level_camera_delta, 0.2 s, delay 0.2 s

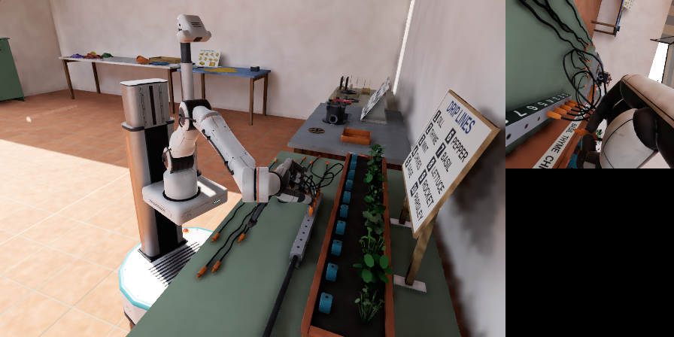R 199 481 830, 87 45 22, -24 -1 97, 0, tips 25 53 154, 26 78 157, 9 64 89, -14 61 79, -31 59 72. Base. Camera 1420, 1 43 90, 100 -3 0

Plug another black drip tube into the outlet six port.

R516515512511510488500t501511494i502490494m500500500r500500500l501500500 B500500500
